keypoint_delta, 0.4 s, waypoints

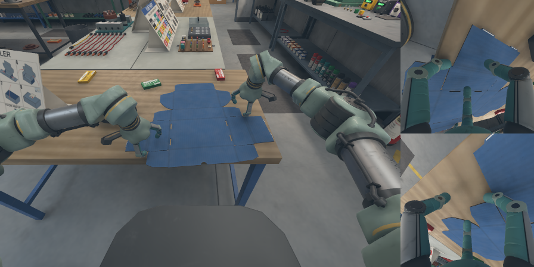R 203 462 621, 0 94 35, -86 17 -47, 72, tips 0 -44 147, 37 21 146, -38 22 146. L -201 463 403, 0 94 34, -87 -17 47, 71, tips 0 44 147, 38 -20 146, -38 -22 146. Base. Head 0 46. Camera 491, 0 72 69, 100 0 0

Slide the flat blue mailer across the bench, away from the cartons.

R497502462504500501496502497t500500500i501501500m500500500 L501503473496500503504501499t500500500i501497501m500500500 B500500500
